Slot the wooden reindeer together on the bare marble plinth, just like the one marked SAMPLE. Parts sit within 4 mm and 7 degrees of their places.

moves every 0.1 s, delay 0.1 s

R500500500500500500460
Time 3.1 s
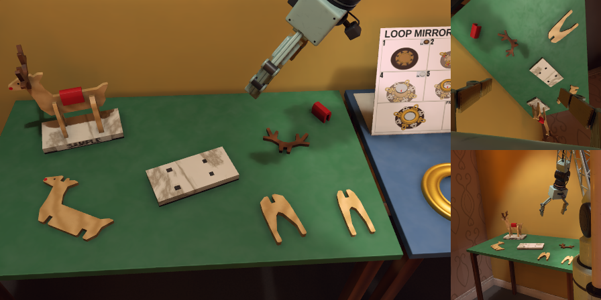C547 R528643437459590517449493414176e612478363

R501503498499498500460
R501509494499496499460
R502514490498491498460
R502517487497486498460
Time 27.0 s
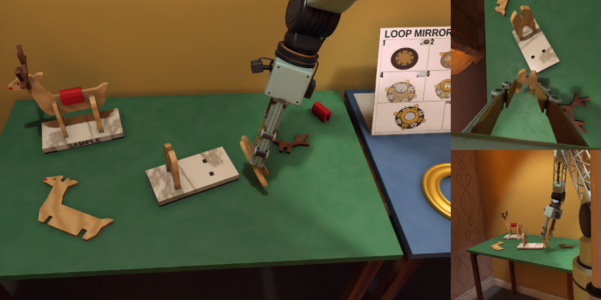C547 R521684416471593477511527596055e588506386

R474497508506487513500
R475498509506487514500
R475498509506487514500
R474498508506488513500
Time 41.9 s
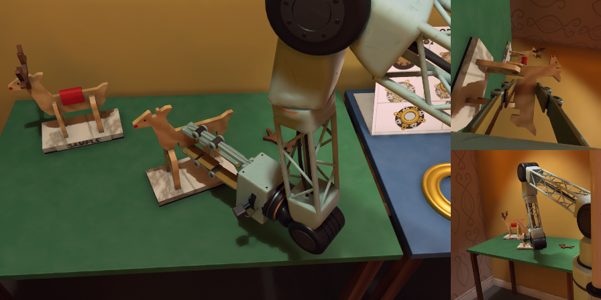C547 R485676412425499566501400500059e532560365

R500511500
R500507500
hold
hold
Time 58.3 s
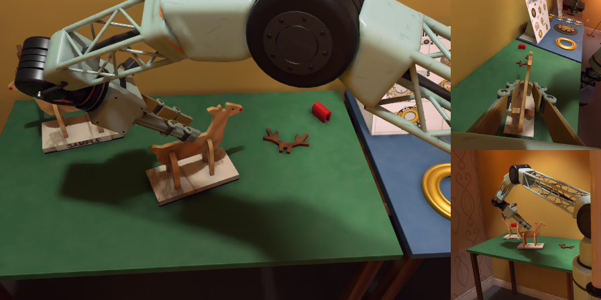C547 R481662417565568534545502411052e527556350

R532463512510488492500
R536470514510486492500
R537479515510485491500
R538484516510485491500
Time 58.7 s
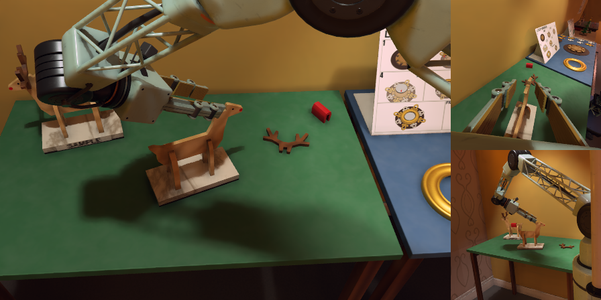C547 R496649423563555556562508422056e535536344

R539490517509485492500
R540494518508484492500
R541497519507484493500
R541500519506483493500
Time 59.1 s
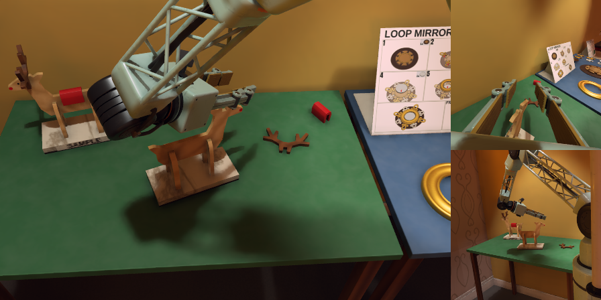C547 R512646431552540576580509440056e542523341

R542504520504483494500
R542508520503483494500
R542510522501483495500
R541514522500482495500
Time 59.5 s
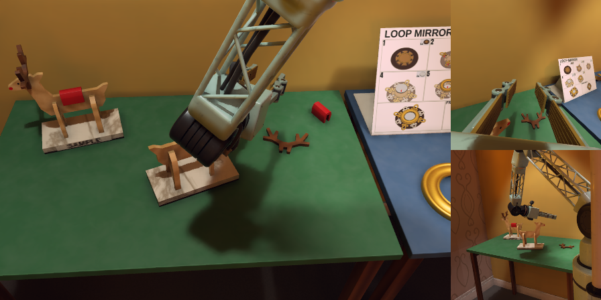C547 R530648440533532589593505464056e550515345

R541516522498482496500
R539519521496483496500
R539519520495484496500
R536521520494484497500
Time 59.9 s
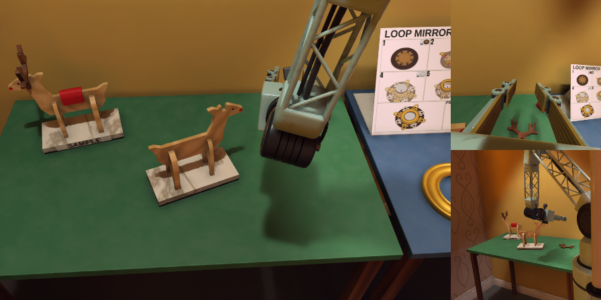C547 R547656449510533594599498490056e559512358

R533522519493484497500
R532522519492485497500
R530522518491485498500
R528523518490485498500
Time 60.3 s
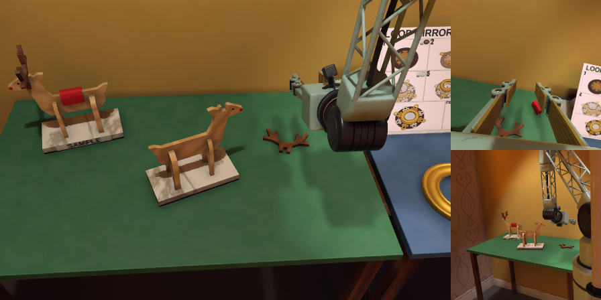C547 R560665457491542590599494513056e573511377

R526524517489486498500
R525524517489486498500
R524525517488486499500
R523526517488486499500
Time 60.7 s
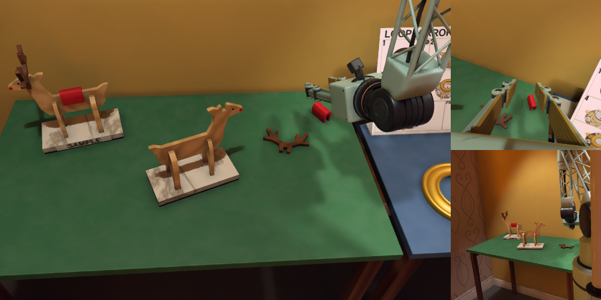C547 R570676464476555580594494533056e592511395

R521527516487486498500
R519527516487487498500
R517525515488488499500
R511519512492491500500
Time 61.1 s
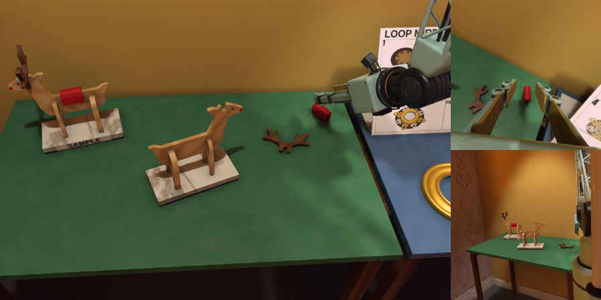C547 R578687470465568565587498549056e611512408

R506513508495495500500
R501507504497498500500
R500503502
hold
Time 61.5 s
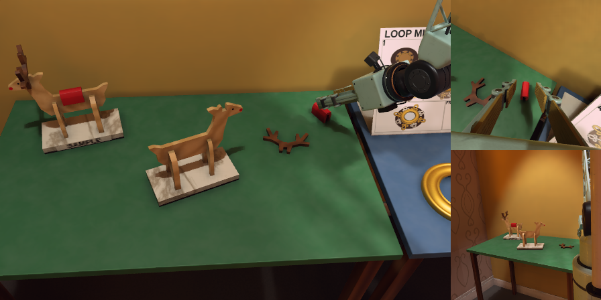C547 R580691472462570560585500553056e616514412

R500501501
hold
hold
R498506503
R497514506500499499500
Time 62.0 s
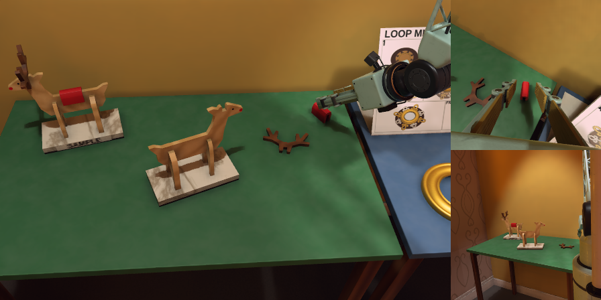C547 R580691472462571560585500553056e616515412

R496521508
R496523508
R496521507
R496517506
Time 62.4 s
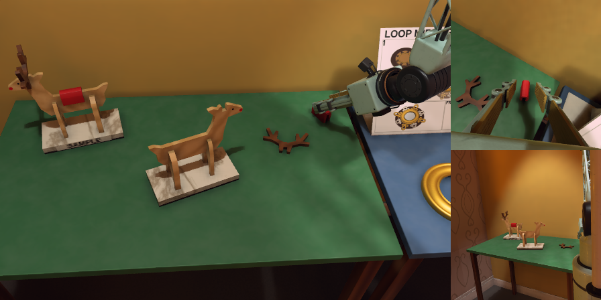C547 R578700476462571560584500554056e613523418

R497511503
R498507503
hold
hold
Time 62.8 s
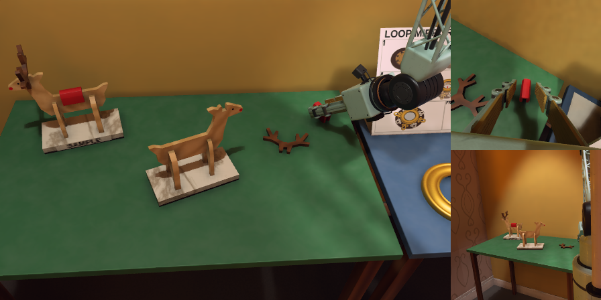C547 R577704477462571560584500554056e612527420

hold
R500500500500500500460
R500501500500500500460
R500501500500500500460
R500500500500500500460
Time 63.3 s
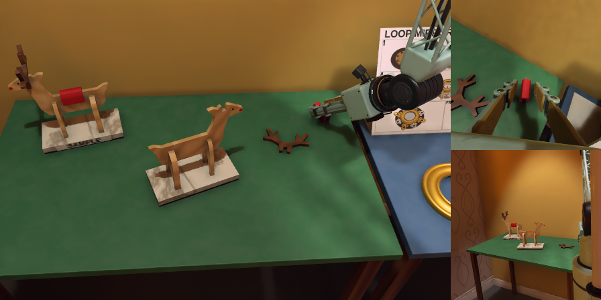C547 R577705477462571560584500554036e612527420

R500499500500500500471
hold
R500499500
R500496500
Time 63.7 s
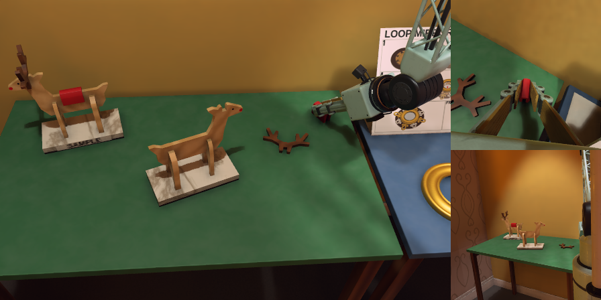C547 R577704477462571560584500554026e612527420

R500491500
R500486500
R500485500
R500486500
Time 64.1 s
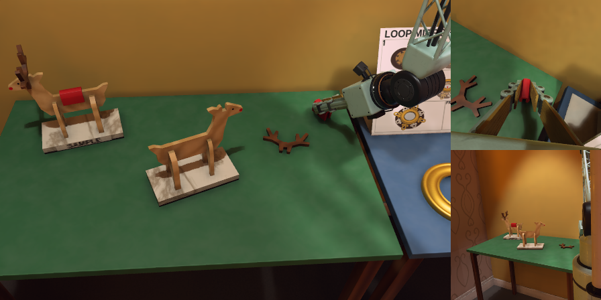C547 R577700477462571560584500554026e613522417

R500491500
hold
hold
hold
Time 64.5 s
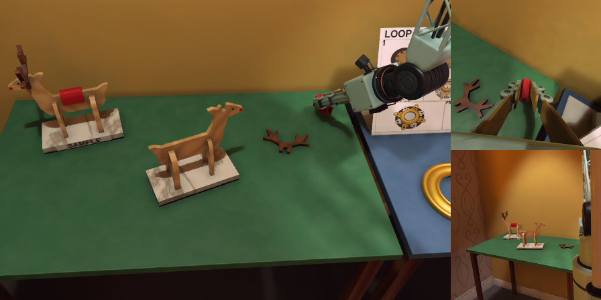C547 R577697477462571560584500554026e614520416

R496494500501499500500
R489488500501497500500
R476481498502493500500
R464476497504488500500
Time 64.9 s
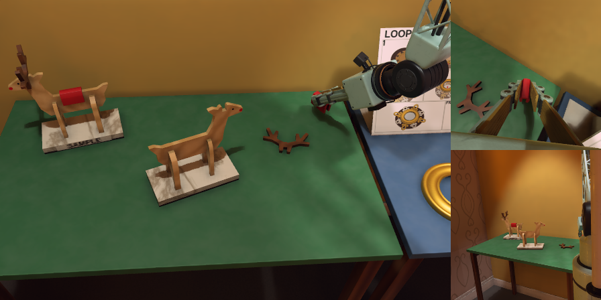C547 R572693477460570559582498558026e613516413

R456474495505485500500
R454473494506483501500
R453475492506482501500
R452475491506482502500
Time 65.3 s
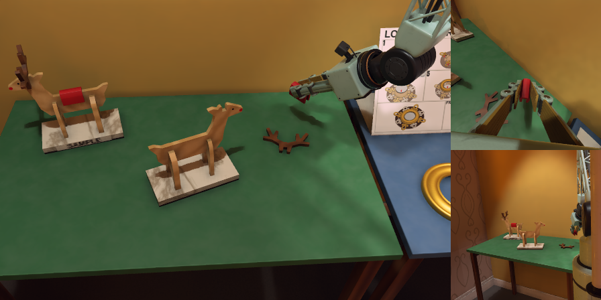C547 R553682475448566555567492574026e609511406

R452475488505481502500
R453476486505481501500
R454477485506480501500
R454477484506480502500
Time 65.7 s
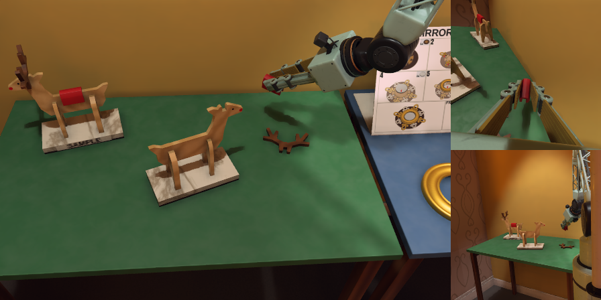C547 R533671469435562545546485588026e606507400

R454477482505480502500
R456477480504480502500
R457478477504480502500
R457479475503480502500
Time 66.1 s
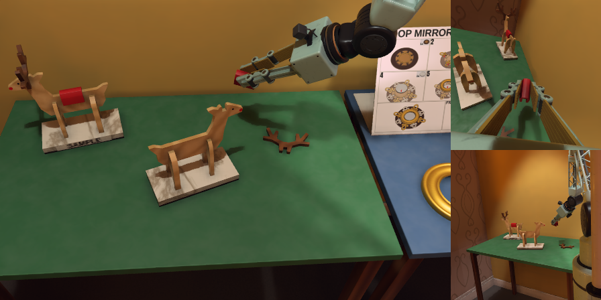C547 R514662461425559530521478595026e603504395

R459480472502480501500
R460481469501480500500
R462483465500480500500
R464486462498480499500
